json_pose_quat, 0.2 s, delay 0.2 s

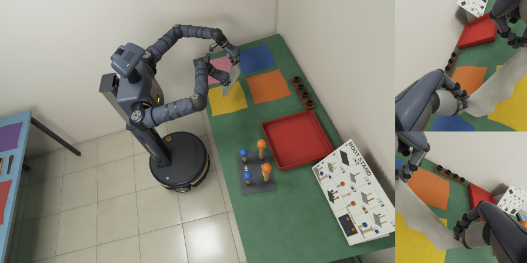R 532 90 218, 5 -2 -100, 97 -24 5, 0, tips 15 38 125, 23 49 125, 8 49 124, -10 43 56, -22 42 51. L 607 251 218, 5 -1 -100, -79 62 -5, 0, tips 14 -38 125, 24 -48 125, 7 -49 126, -10 -43 56, -22 -42 50. Base. Camera 590 -1017 1489, -16 52 -84, 98 -3 -21
{"right": {"position": [0.532, 0.090, 0.218], "rotation": [0.021, 0.787, 0.617, 0.012], "gripper": 0.000, "thumb": [0.015, 0.038, 0.125], "index": [0.023, 0.049, 0.125], "middle": [0.008, 0.049, 0.124], "ring": [-0.010, 0.043, 0.056], "little": [-0.022, 0.042, 0.051]}, "left": {"position": [0.607, 0.251, 0.218], "rotation": [0.021, -0.438, 0.899, -0.017], "gripper": 0.000, "thumb": [0.014, -0.038, 0.125], "index": [0.024, -0.048, 0.125], "middle": [0.007, -0.049, 0.126], "ring": [-0.010, -0.043, 0.056], "little": [-0.022, -0.042, 0.050]}, "base": [0.000, 0.000, 0.000]}

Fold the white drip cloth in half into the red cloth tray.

{"right": {"thumb": [0.019, 0.071, 0.109], "index": [0.019, 0.034, 0.119], "middle": [0.005, 0.037, 0.117]}, "left": {"thumb": [0.019, -0.073, 0.109], "index": [0.019, -0.033, 0.118], "middle": [0.004, -0.033, 0.117], "little": [-0.021, -0.042, 0.050]}, "base": [0.015, 0.000, 0.006]}
